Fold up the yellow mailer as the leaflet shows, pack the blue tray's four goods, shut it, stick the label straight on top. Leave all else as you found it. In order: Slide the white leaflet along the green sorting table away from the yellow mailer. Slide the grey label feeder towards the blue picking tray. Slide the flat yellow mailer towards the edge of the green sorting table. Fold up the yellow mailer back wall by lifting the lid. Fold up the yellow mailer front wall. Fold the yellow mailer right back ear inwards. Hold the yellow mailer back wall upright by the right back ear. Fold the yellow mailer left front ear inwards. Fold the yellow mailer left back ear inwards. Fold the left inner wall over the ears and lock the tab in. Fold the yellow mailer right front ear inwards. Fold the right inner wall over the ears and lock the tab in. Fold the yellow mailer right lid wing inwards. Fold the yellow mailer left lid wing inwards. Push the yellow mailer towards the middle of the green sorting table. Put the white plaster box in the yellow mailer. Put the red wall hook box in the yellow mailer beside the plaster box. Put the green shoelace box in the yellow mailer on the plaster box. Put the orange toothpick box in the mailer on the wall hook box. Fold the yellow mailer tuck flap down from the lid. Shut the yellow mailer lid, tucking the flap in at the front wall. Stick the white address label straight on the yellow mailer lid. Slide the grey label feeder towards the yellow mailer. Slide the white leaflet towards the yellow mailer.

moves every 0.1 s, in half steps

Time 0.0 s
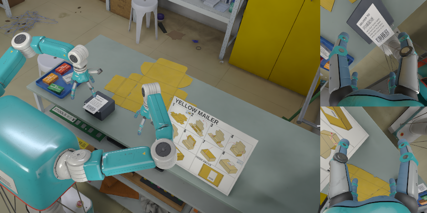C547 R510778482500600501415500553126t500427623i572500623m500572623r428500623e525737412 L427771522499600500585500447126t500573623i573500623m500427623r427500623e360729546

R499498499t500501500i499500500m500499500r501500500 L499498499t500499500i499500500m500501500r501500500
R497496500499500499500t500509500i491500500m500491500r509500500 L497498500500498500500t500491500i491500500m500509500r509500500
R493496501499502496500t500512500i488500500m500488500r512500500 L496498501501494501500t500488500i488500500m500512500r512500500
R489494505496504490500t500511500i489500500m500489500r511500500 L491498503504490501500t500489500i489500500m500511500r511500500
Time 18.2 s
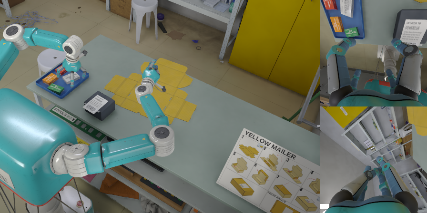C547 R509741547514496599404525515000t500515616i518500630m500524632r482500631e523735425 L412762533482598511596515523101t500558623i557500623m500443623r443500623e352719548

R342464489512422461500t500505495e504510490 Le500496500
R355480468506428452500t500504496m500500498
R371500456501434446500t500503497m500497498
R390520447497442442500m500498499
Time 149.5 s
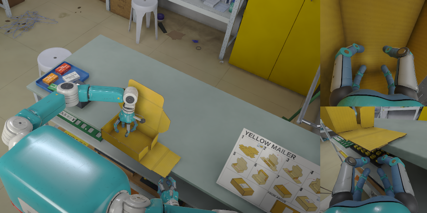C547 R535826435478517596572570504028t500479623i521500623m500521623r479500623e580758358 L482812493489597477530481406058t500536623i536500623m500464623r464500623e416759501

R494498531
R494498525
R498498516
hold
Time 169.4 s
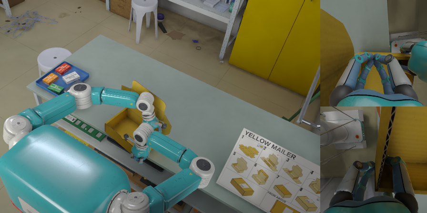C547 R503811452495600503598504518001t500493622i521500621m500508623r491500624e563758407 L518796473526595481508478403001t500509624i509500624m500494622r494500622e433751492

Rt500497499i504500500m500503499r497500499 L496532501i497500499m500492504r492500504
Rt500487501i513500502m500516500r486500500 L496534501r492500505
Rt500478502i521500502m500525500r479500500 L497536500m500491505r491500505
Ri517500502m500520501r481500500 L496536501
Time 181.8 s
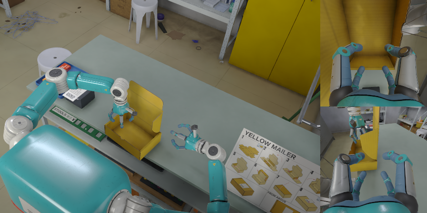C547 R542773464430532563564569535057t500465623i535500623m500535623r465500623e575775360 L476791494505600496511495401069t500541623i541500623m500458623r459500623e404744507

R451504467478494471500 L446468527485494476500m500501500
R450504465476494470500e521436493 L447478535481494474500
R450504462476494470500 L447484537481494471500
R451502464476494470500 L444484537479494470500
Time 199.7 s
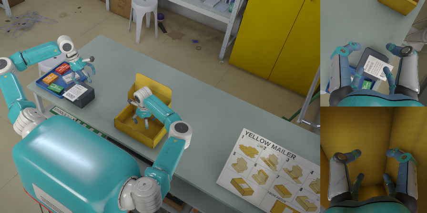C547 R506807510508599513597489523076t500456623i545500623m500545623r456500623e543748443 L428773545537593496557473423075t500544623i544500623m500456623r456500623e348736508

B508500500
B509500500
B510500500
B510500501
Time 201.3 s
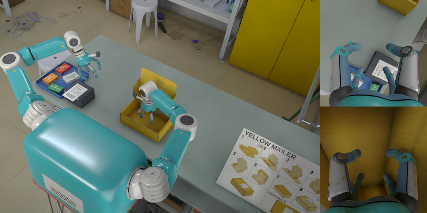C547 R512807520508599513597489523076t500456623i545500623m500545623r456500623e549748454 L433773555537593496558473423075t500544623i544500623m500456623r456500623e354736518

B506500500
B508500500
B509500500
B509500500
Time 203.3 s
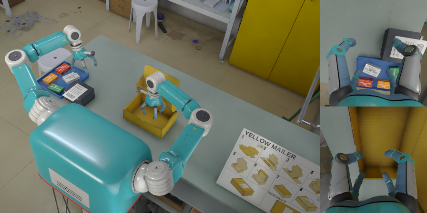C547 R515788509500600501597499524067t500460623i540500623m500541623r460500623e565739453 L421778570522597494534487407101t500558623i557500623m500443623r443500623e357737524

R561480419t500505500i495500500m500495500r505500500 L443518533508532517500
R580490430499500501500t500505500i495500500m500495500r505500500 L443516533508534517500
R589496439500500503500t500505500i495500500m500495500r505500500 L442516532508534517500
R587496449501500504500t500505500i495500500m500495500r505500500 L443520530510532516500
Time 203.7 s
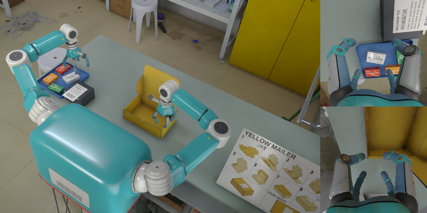C547 R532784491499600501597501524054t500467623i534500623m500534623r466500623e582739438 L407783579507600496508496400101t500558623i557500623m500443623r443500623e358738524

R574498470507500513500t500505500i495500500m500495500r505500500 L442538532507524513500
R557500492512500521500t500505500i495500500m500495500r505500500 L444554532506518509500
R548502509517500529500t500505500i495500500m500496500r505500500 L459554523
R545500515519500531500t500505500i495500500m500495500r505500500 L474540514
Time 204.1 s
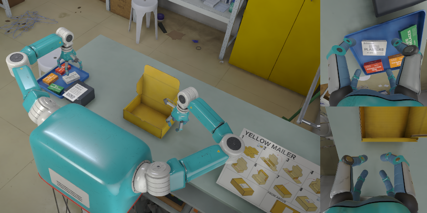C547 R544785488488599507596510524044t500473623i529500623m500530623r471500623e591742423 L397792585501600500495500400101t500558623i557500623m500443623r443500623e357741524

R544500516519502531500t500505500i495500500m500496500r505500500 L489520505501500501500
R544502516519502531500t500505500i495500500m500496500r505500500
R542504518521500533500t500505500i495500500m500495500r505500500 L499498499500500500500
R541504522519502534500t500505500i495500500r505500500 L499496499
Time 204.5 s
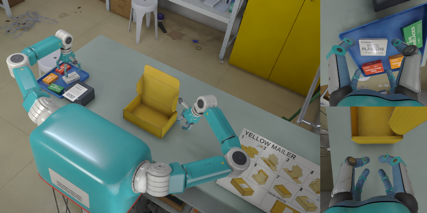C547 R554785493462590523591531528032t500480623i523500623m500524623r477500623e596749412 L394796586500600500494500400101t500558623i557500623m500443623r443500623e357742524

R533504532515506533500t500505500i495500500m500495500r505500500
R523506544512510533500t500505500i495500500m500495500r505500500
R510506557507516533500t500505500i494500500m500495500r505500500
R503508564501520533500t500505500i494500500m500495500r506500500
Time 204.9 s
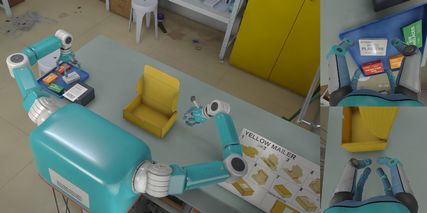C547 R559786501445577533584548526021t500485623i518500623m500520623r482500623e594757413 L394796586500600500494500400101t500558623i557500623m500443623r443500623e357742524

R499508568500522531500t500505500i494500500m500495500r506500500
R499510568500522531500t500505500i494500500m500495500r506500500
R499508568501522533500t500505500i494500500m500495500r506500500
R499508568501522533500t500505500i494500500m500495500r506500500
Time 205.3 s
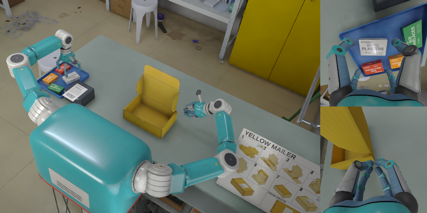C547 R559788518433560543571570512009t500492623i511500624m500514623r489500624e589764422 L394796586500600500494500400101t500558623i557500623m500443623r443500623e357742524

R498508566501520530500t500505500i494500499m500495500r506500499
R495510566500520528500i493500499m500495500r507500499
R481522566500516523500t500504499m500494500
R461536566500510514500m500494500
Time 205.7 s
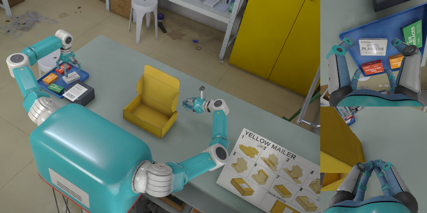C547 R558792533428546553555583503002t500494625i508500625m500509624r492500625e580768434 L394796586500600500494500400101t500558623i557500623m500443623r443500623e357742524

R441540563t500504498i494500497m500497498r506500497
R426540558t500507497i490500495m500493496r510500495
R420530553
R423520544
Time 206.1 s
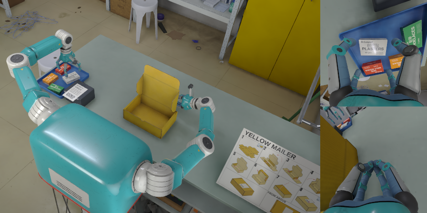C547 R543801546428544554553585502000t500494625i507500625m500508624r493500625e566770446 L394796586500600500494500400101t500558623i557500623m500443623r443500623e357742524

R439510532t500496499i501500498m500504499r499500498
R457506519t500482500i521500500m500521501r479500500
R477500508t500466499i532500499m500532500r468500499
Rt500473499i531500499m500529500r469500499
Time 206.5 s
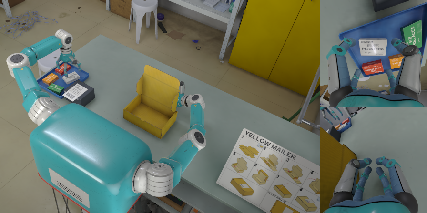C547 R533803551428544554553584502020t500484625i516500624m500517624r484500624e559770451 L394796586500600500494500400101t500558623i557500623m500443623r443500623e357742524

Rt500481498m500519499
Rt500492499
hold
hold
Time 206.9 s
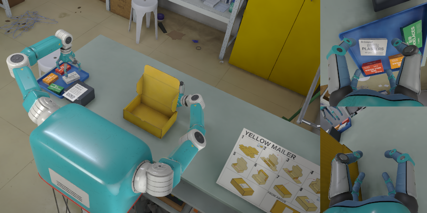C547 R533803551428544554554584502069t500459623i541500623m500541623r459500623e559770451 L394796586500600500494500400101t500558623i557500623m500443623r443500623e357742524

L501516496t500498500i499500500m500501500r501500500
L503536494
L501552496t500499500
L500556497
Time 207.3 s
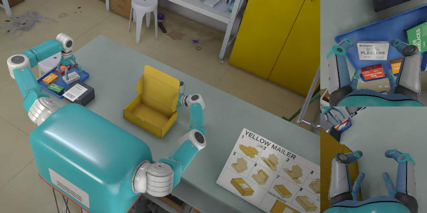C547 R533803551428544554554584502070t500459623i542500623m500541623r458500623e559770451 L395803586500600500494500400099t500556623i557500623m500443623r443500623e357744524

L500548497
L499534499
L499516499
hold
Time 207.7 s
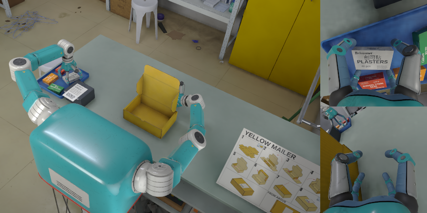C547 R533803551428544554554584502070t500459623i542500623m500541623r458500623e559770451 L395812585500600500494500400099t500556623i557500623m500443623r443500623e357748524

hold
Lt500496500i495500500m500505500r504500500
Lt500489500i488500500m500513500r512500500
Lt500489500i488500500m500513500r512500500
Lt500492500i488500500m500512500r512500500
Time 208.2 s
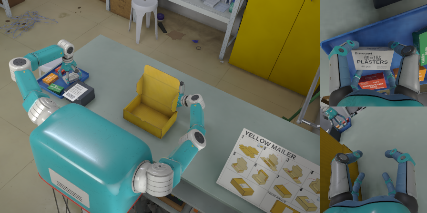C547 R533803551428544554554584502070t500459623i542500623m500541623r458500623e559770451 L395812585500600500494500400081t500548623i548500623m500453623r452500623e357748524

Lt500495500i493500500m500506500r511500500
Lt500504500i495500500r504500500
Lt500501500i490500499m500510499r508500499
Lt500496500i485500498m500514498r512500498
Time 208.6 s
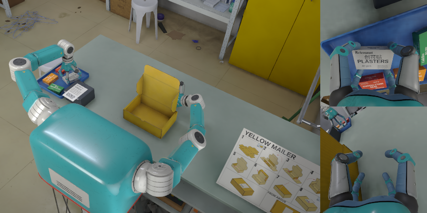C547 R533803551428544554554584502070t500459623i542500623m500541623r458500623e559770451 L395812585500600500494500400080t500549623i546500623m500455623r456500623e357748524

Lt500494500
Lt500494500m500511499r509500499
Li486501499
Li486501499m501511499r508501500
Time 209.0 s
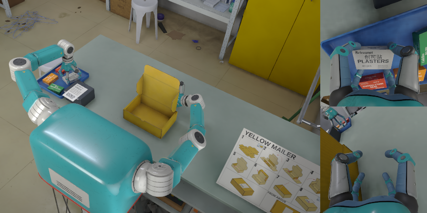C547 R533803551428544554554584502070t500459623i542500623m500541623r458500623e559770451 L395812585500600500494500400078t500548623i545500623m500456623r457500623e357748524

Li487501499m501512499r509501500
Li487501498m501512498r509501499
Li487502499m501512499r509502499
Li486502499m501512499r509502499
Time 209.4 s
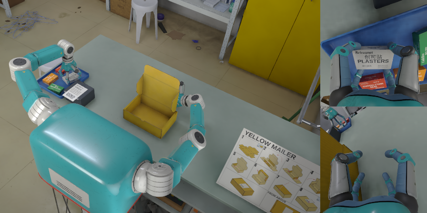C547 R533803551428544554554584502070t500459623i542500623m500541623r458500623e559770451 L395812585500600500494500400077t500547623i545500623m500456623r457500623e357748524

L499496499i486502499m501511499r509502499
L500482497i486502498m502511499r509502499
L500462497i486502498m502512499r509502499
L504432496i486503498m502512499r509503499
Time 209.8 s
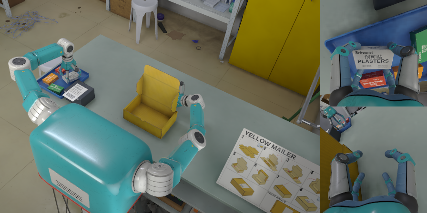C547 R533803551428544554554584502070t500459623i542500623m500541623r458500623e559770451 L395808585500600500494500400077t500547623i545500623m500456623r457500623e357746524

L507410493i487503498m502512498r508503498
L517404486500498500500i486503498m502511498r508503499
L527412476i486503498m502511498r508503499
L550438460500494500500i486503498m502511499r508503499
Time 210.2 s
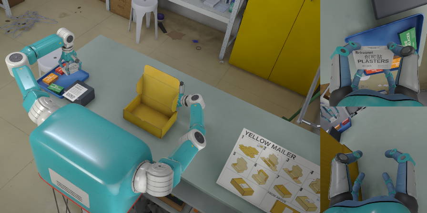C547 R533803551428544554554584502070t500459623i542500623m500541623r458500623e559770451 L399790583500600500495500400077t500547623i545500623m500456623r457500623e356739524

L569466444500492500500i486503498m502511499r508503499
L579486435500490500500t500494500i486503498m502511499r508503499
L583494433499488499500i486503498m502511499r508503499
L584498432499488499500i486503498m503511499r508503499
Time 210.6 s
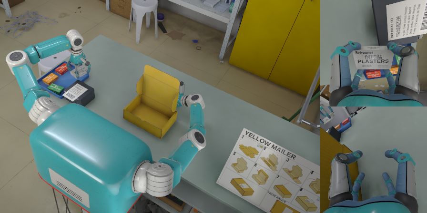C547 R533803551428544554554584502070t500459623i542500623m500542623r458500623e559770451 L415785570500600500503500400077t500547624i545500623m500456623r457500623e358738525

L584498432500490500500i486503498m503511499r508504499e528506520
L584498432500490500500i486504498m503511499r508504499e535506522
L584498432499488499500i486504498m503510499r508504499
L584498432499488499500i485504498m503510499r508504499
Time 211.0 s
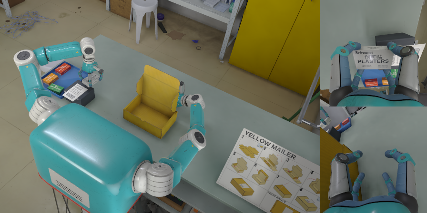C547 R533803551428544554554584502070t500459623i542500623m500542623r458500623e559770451 L431786557499600500509500400077t500547624i545500623m500456623r457500623e366740529

L584498432500490500500i485504498m503510499r507504499
L584496432500490500500t500494499i485504498m503510499r507504499
L586496431499488499500i485504498m503510499r507504499
L584496432499490499500i485504498m503510499r508504500
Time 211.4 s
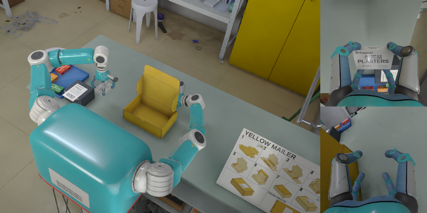C547 R533803551428544554554584502070t500459623i542500623m500542623r458500623e559770451 L451786541500600500519500402077t500547623i545500623m500456623r457500623e380744535

L584498432499492499500i485504498m503510499r508504500
L586498433501494499500i485504498m503510499r508504499e592496514
L587498435501496499500i485504498m503510499r508504499e590482510
L590496438t500494500i485504498m503510499r508504499e593486504
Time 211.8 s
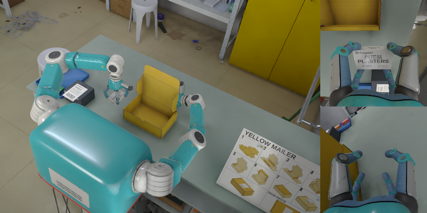C547 R533803551428544554554584502070t500459623i542500623m500542623r458500623e559770451 L470786526500600500523500403077t500547623i545500623m500456623r457500623e399743538

L590498441i485504498m503509499r507504499
L593498446i485504498m503509499r507505499
L594500450i485505498m503509499r507505499
L597502453i485505498m503509499r507505499
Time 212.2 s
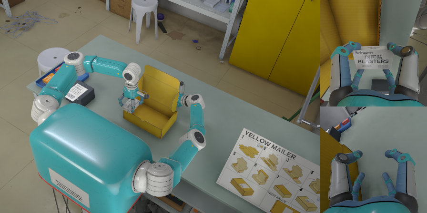C547 R533803551428544554554584502070t500459623i542500623m500542623r458500623e559770451 L490786515500600500523500403077t500547623i545500623m500456623r457500623e422743536

L598504460i485505498m504509499r507505499
L601504477t500493500i485505498m504509499r507505499
L599504493i485505497m504509499r507505499
L581502503i485505497m504509499r507505499
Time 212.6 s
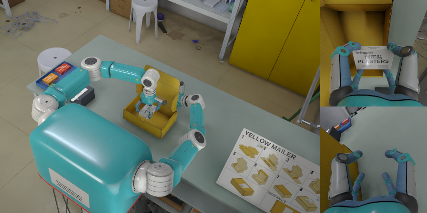C547 R533803551428544554554584502070t500459623i542500623m500542623r458500623e559770451 L511788510500600500523500403077t500546623i545500623m500456623r457500623e442742528

L555502505i486505498m504509499r507505499
L525500503i487505498m504509499r507505499
Li487505498m504509499r507505499
Li486505498m504509499r507505499
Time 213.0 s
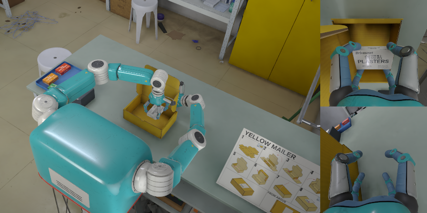C547 R533803551428544554554584502070t500459623i542500623m500542623r458500623e559770451 L519788510500600500523500403077t500546624i545500623m500456623r456500623e448742524

Li486505498m504509499r507505499
Li486505498m504509499r507505499
Li486505498m504509499r507505499
L500496500i486505498m504509499r507505499
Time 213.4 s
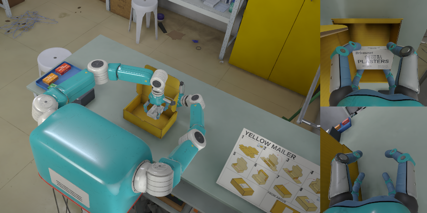C547 R533803551428544554554584502070t500459623i542500623m500542623r458500623e559770451 L519788510500600500523500403077t500546624i545500623m500456623r456500623e448742524

Li486505498m504509499r507505499
L499496499i486505498m504509499r507505499
Li486505498m504509499r507505499
Li486505498m504509499r507505499
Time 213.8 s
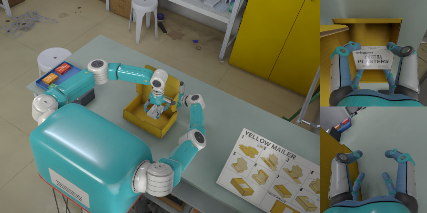C547 R533803551428544554554584502070t500459623i542500623m500542623r458500623e559770451 L519788511500600500523500403077t500546624i545500623m500456623r456500623e448742524

Li486505498m504509499r507505499
L500506500i486505498m504509499r507505499
L499522501i486505498m504509499r507505500
L499548501i486505498m504509499r507505500
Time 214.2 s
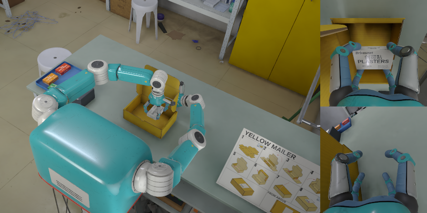C547 R533803551428544554554584502070t500459623i542500623m500542623r458500623e559770451 L519790511500600500523500403077t500546624i545500623m500456623r456500623e448743524

L499576501i486505498m504509499r507505499
L499582501i486505498m504509499r507505499
L499568501i486505498m504509499r507505499
L499546499500500500500i486505498m504509499r507505499
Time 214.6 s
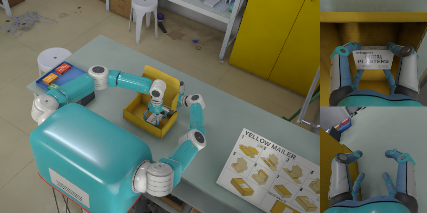C547 R533803551428544554554584502070t500459623i542500623m500542623r458500623e559770451 L519806511500600500523500403077t500546624i545500623m500456623r456500623e447752524

L499530499i486505498m504509499r507505499
L499518499t500497500i493502500m502505500r503502500
Lt500499500i499500500m500500501r500500501
Lt500502500i501500500m500498500r498500500
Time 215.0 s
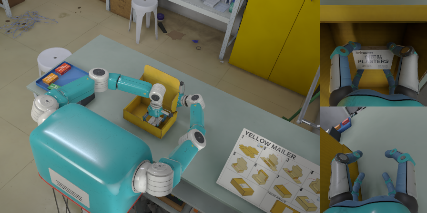C547 R533803551428544554554584502070t500459623i542500623m500542623r458500623e559770451 L519811511500600500523500403078t500547624i545500623m500455623r456500623e447754523

Lt500503500i502500500m500497500r497500500
Lt500504500i503500500m500497500r496500500
Lt500507500i507500500m500493500r492500500
Lt500505500i507500500m500493500
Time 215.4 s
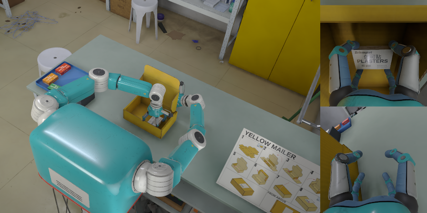C547 R533803551428544554554584502070t500459623i542500623m500542623r458500623e559770451 L519811511500600500523500403087t500551624i549500623m500451624r451500624e447754523

Lt500502500i505500500m500495500
Li502500500
hold
hold
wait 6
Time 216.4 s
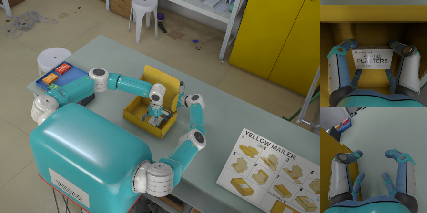C547 R533803551428544554554584502070t500459623i542500623m500542623r458500623e559770451 L519811511500600500523500403093t500553624i554500623m500446624r446500623e447754523

L500494500
L500480500
L500458497
L499432496
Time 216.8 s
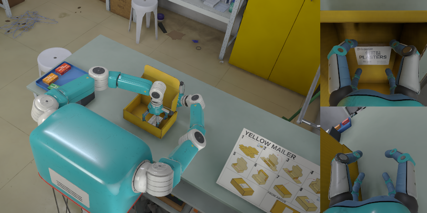C547 R533803551428544554553584502070t500459623i542500623m500542623r458500623e559770451 L519806511500600500523500403093t500553624i554500623m500446624r446500623e447752524

L494416494
L482418493
L465432490
L435456491e451492530
